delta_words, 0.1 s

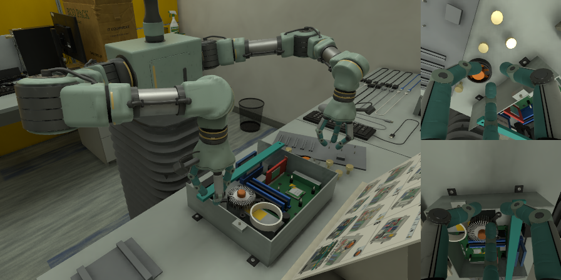R -1 437 492, -1 100 0, -21 0 98, 32, tips 0 -24 147, 21 12 146, -21 12 147. L 389 472 766, -1 100 -2, 46 -1 -89, 31, tips 0 24 147, 21 -12 147, -20 -12 147. Base. Camera 587, -1 51 86, 100 2 0

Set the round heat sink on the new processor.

R right 54 down 4 away 30 ccw 2 close 1t500501500i500500500m500500500 L right 14 down 41 away 13 tipaway 1 ccw 7 tipright 1 open 1t500500500i500500500m500500500 B500500500
